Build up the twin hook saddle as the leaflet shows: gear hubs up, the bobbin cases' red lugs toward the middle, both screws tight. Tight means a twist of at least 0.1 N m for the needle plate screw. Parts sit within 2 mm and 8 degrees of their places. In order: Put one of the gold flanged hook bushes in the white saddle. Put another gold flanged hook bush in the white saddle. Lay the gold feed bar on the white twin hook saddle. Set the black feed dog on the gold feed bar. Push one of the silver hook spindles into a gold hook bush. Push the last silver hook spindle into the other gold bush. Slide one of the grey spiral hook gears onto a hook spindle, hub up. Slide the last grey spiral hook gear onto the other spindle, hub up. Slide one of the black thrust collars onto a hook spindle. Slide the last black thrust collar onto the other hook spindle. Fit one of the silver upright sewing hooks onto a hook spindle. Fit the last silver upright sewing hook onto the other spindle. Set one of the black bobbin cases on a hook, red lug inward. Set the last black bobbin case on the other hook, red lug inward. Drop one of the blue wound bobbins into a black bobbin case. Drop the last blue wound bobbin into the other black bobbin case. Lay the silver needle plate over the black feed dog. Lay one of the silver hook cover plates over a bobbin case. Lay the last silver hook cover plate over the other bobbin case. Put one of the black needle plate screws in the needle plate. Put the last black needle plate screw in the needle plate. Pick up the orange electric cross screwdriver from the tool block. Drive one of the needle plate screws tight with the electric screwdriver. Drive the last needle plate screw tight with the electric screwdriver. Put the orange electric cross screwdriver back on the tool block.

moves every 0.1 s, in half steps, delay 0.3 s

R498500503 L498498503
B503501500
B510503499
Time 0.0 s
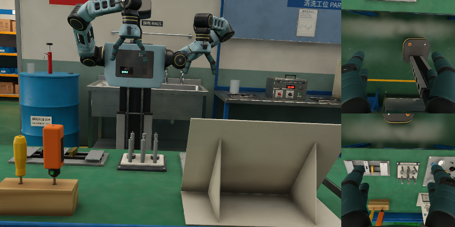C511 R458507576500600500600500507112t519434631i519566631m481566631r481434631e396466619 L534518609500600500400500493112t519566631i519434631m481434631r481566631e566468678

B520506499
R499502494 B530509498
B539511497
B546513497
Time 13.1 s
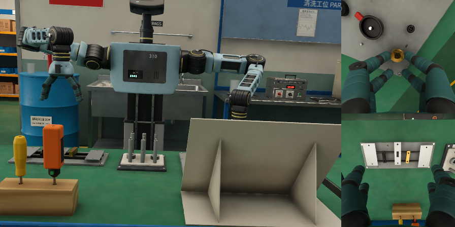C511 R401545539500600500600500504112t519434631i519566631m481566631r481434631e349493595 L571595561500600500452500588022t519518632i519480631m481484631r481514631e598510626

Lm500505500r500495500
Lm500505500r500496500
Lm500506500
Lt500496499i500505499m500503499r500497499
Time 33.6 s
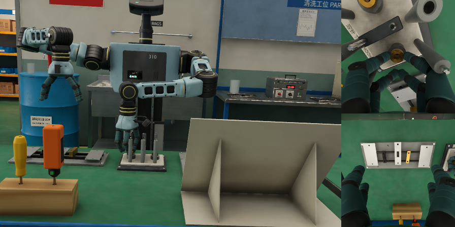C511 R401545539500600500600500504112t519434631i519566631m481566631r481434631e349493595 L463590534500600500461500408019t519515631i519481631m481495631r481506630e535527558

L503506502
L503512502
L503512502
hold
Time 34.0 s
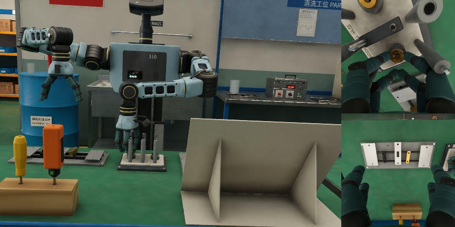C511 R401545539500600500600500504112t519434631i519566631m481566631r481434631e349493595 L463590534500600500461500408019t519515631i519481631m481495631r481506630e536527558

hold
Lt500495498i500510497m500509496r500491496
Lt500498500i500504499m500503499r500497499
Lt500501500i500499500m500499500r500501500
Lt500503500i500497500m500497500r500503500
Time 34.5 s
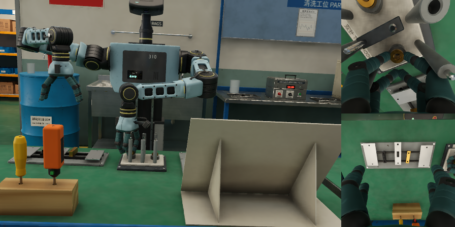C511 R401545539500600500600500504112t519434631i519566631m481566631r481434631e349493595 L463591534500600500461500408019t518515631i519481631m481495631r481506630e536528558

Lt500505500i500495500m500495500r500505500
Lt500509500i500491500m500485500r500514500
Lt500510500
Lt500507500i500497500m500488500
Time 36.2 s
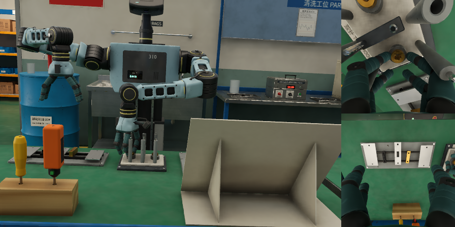C511 R401545539500600500600500504112t519434631i519566631m481566631r481434631e349493595 L463592534500600500461500408024t518520630i519481630m481485630r481515629e535528558

Rt500511500i500489500m500489500r500511500 L507400501t500496500i500507499m500505499r500495499
Rt500511500i500489500m500489500r500511500 L520398498t500502502i500492503m500490503r500510503
Rt500512500i500489500m500489500r500511500 L551416490t500503502r500510504
Rt500512500i500489500m500489500r500511500 L591446478500498500500i500491503
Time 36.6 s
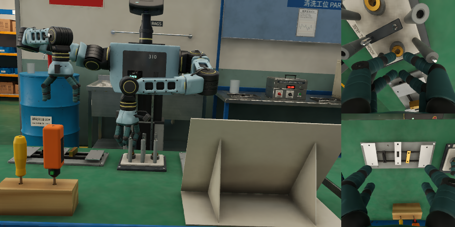C511 R401545539500600500600500504085t519450631i519551631m481551631r481449631e349493595 L463581534500600500461500408008t518515629i519491627m481492628r481508627e537522557

Rt500512500i500489500m500489500r500511500 L629474469
Rt500512500i500489500m500489500r500511500 L651490464i500498501m500498501
R506508502t500512500i500488500m500488500r500512500 L659496463501498498500r500501500
R509528502t500511500i500488500m500488500r500512500 L662500462
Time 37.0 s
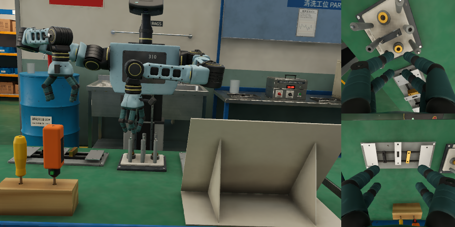C511 R401545539500600500600500504062t519463631i519540631m481540631r481460631e349493595 L470569532499600500461500408017t518517631i519484630m481484630r481516631e543518557

R516558500t500506500i500489500m500489500r500511500 L661502461
R524586499t500504500i500494500m500494500r500506500 L662504460
R531610496t500503499i500496499m500496499r500504499 L662504460501498498500
R535628497t500509497i500488496m500488496r500512496e515528456 L663506461
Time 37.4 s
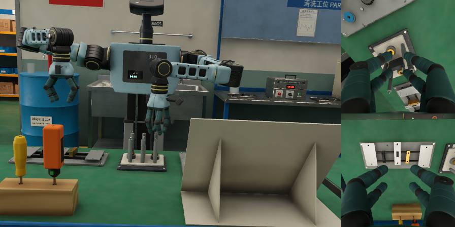C511 R402547539500600500600500504031t519478631i519526632m481526632r481474632e349494594 L498568525499600500462500407019t518517631i519483631m481482631r481517631e565517566

R537634496498500499500t500500499i500498500m500498500r500502500e520532449 L659506463
R535630497t500498500e524534447 L653506465498498499500
R531614499 L632504469
R523590500t500498501 L608502476
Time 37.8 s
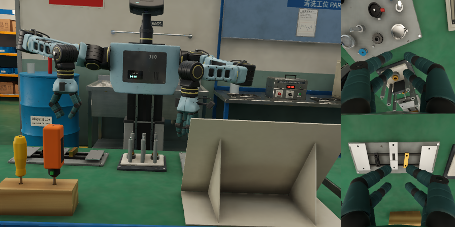C511 R407566537499600501600501504016t519484630i519517630m481517630r481483630e352498587 L524569518499600501463500407019t518517631i519482631m481482631r481517631e577516575

R516562502i500501500m500501500r500499500 L574502484
L539500493
L517500498
hold
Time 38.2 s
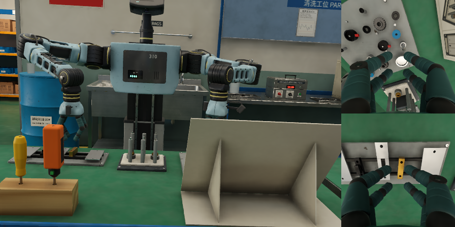C511 R411584537500600501600500504022t519481631i519519631m481519631r481481631e355502580 L545569512499600500463500407019t518517631i519482631m481482631r481517631e582515581

R499500502
hold
hold
hold
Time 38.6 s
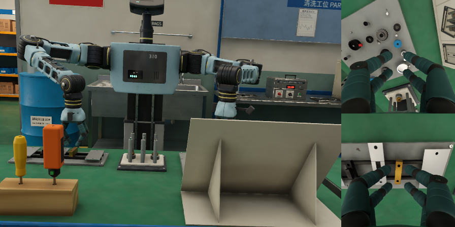C511 R412587537500600500600500504023t519480631i519519631m481519631r481481631e356502580 L549570512500600500463500407019t518517631i519482631m481482631r481517631e582515581

L496498502
hold
hold
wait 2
R501518498500510500500
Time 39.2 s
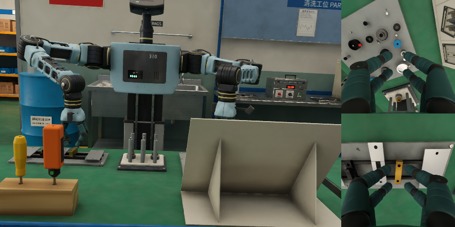C511 R412587537500600500600500504023t519480631i519519631m481519631r481481631e356502580 L549570512500600500463500407019t518517631i519482631m481482631r481517631e582515581

R501534498500518500500e508522486
R501544498500518500500e510530485
R500538500
R499524502
R500512503
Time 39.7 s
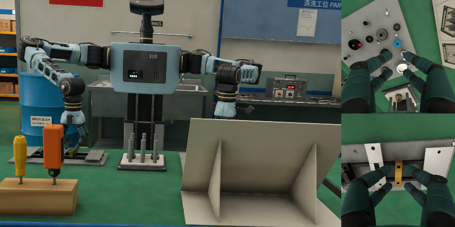C511 R412590536500600500600500498023t519480631i519519631m481519631r481481631e356503579 L549570512500600500463500407019t518517631i519482631m481482631r481517631e582515581

hold
R500500503
hold
hold
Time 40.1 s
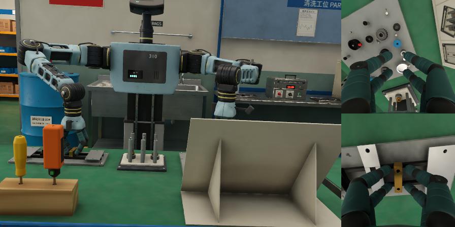C511 R412594536500600500600500495023t519480631i519519631m481519631r481481631e357507578 L548570512500600500463500407019t518517631i519482631m481482631r481517631e582515581

Rt500504500i500495500m500495500r500505500
hold
Rt500504500i500495500m500495500r500505500
Rt500504500i500495500m500495500r500505500
Rt500504500i500495500m500495500r500505500
Rt500504500i500495500m500497500r500503500
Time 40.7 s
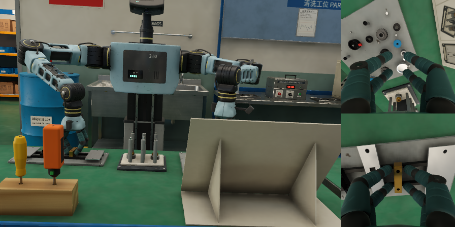C511 R412594536500600500600500495017t519483631i519517631m481517631r481483631e357507578 L549570512500600500463500407019t518517631i519482631m481482631r481517631e582515581

Rt500502499i500496498m500496498r500504498
Rt500505497i500490495m500490495r500510495
Rt500509495i500484492m500484492r500516492
Rt500510496m500483493r500517493
R499494502m500484493r500516493
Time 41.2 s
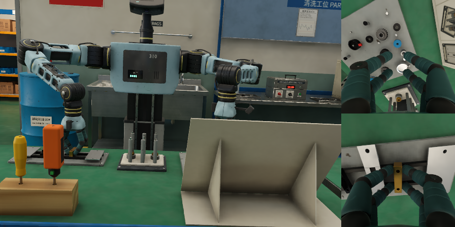C511 R412594536500600500600500495011t519486631i519513632m481513631r481486631e357507578 L549570512500600500463500407019t518517631i519482631m481482631r481517631e582515581

R500486503
R502474501
R502462501
R499462502
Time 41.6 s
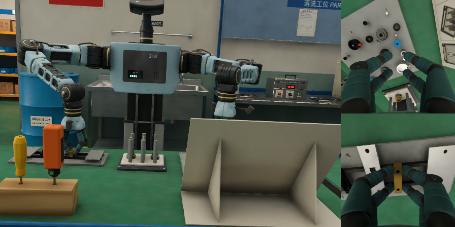C511 R412594536500600500600500495009t519487630i519512631m481512631r481487631e357507578 L549570512500600500463500407019t518517631i519482631m481482631r481517631e582515581

R499472502
hold
hold
hold
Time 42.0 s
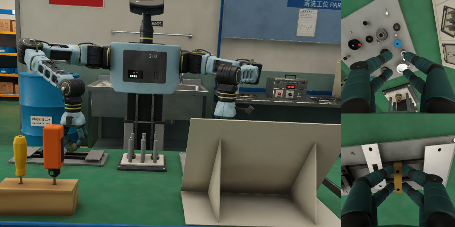C511 R412589536500600500600500495009t519487630i519512631m481512631r481487631e356505579 L549570512500600500463500407019t518517631i519482631m481482631r481517631e582515581

hold
R522486502
R546474500500498500500
R578456498
R602444497500496500500e560468437
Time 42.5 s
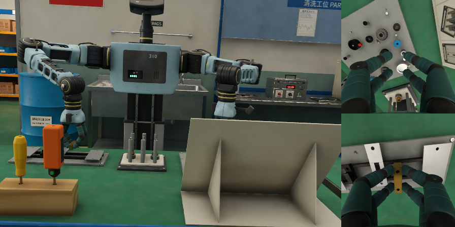C511 R412588536500600500600500495009t519487630i519512631m481512631r481487631e355505580 L549570512500600500463500407019t518517631i519482631m481482631r481517631e582515581

R622434497500496500500
R632428497500496500500
R639426498500496500500
R642430497500496497500
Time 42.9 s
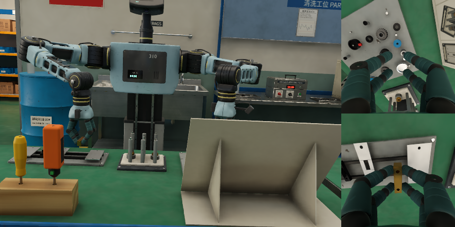C511 R422582536500600500600500496009t519487630i519512631m481512631r481487631e361502574 L548570512500600500463500407019t518517631i519482631m481482631r481517631e582515581

R648446497500494497500e620476439
R651466496e630484445
R649482498498494499500e634494453
R639492498e627504465
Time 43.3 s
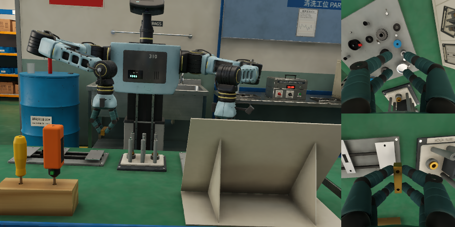C511 R448569534499600500600501499009t519487630i519512631m481512631r481487631e381496560 L549570512500600500463500407019t518517631i519482631m481482631r481517631e582515581

R608502499e603512477
R572512499500498497500e568512488
R536514500e536514493
R513510500e515508497
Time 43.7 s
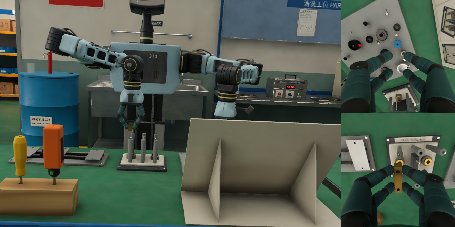C511 R469566534499600500600501501009t519487630i519512631m481512631r481487631e397494554 L549570512500600500463500407019t518517631i519482631m481482631r481517631e582515581

hold
hold
hold
R499512502
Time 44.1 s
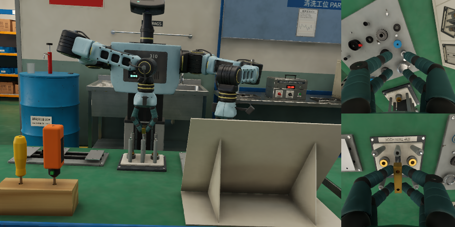C511 R479568533500600501600500502009t519487630i519512631m481512631r481487631e406496552 L549570512500600500463500407019t518517631i519482631m481482631r481517631e582515581

R497524500
R496524502
R496514502
hold
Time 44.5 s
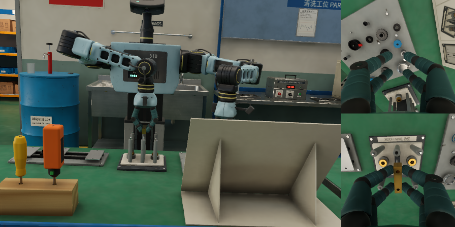C511 R479569533500600500600500502009t519487630i519512631m481512631r481487631e407497552 L549570512500600500463500407019t518517631i519482631m481482631r481517631e582515581

hold
hold
R496502502
R496508502500498500500
